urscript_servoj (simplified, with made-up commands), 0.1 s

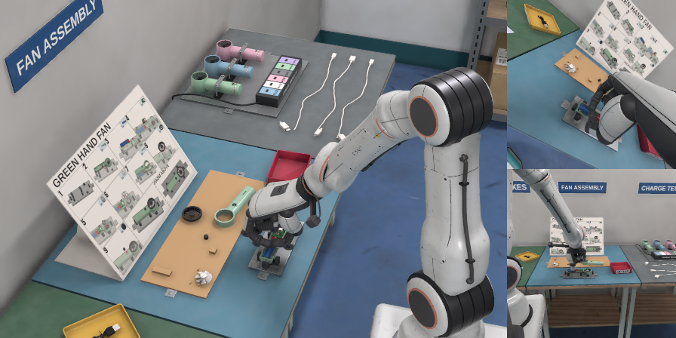R joints 46 7 138 70 28 -118, 439 -239 832, 0 0 -100, 100 -8 0, 0, tips 22 56 151, 29 73 153, 9 64 89, -14 61 79, -31 59 72. Torso joints 467. Base. Camera 152 858 2018, 22 -73 -64, -96 -26 -2
servoj([0.7987, 0.1154, 2.4074, 1.2209, 0.4894, -2.0605])
rq_move(255)
set_thumb([0.022, 0.056, 0.151])
set_index([0.029, 0.073, 0.153])
set_middle([0.009, 0.064, 0.089])
set_ring([-0.014, 0.061, 0.079])
set_little([-0.031, 0.059, 0.072])
set_torso([0.467])
set_base([0.000, 0.000, 0.0000])

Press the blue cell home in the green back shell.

servoj([0.7955, 0.1406, 2.4088, 1.2762, 0.4771, -2.1152])
set_thumb([0.025, 0.062, 0.150])
set_index([0.029, 0.071, 0.153])
set_middle([0.009, 0.063, 0.095])
set_ring([-0.014, 0.060, 0.084])
set_little([-0.030, 0.057, 0.076])
set_base([0.000, 0.000, 0.0004])
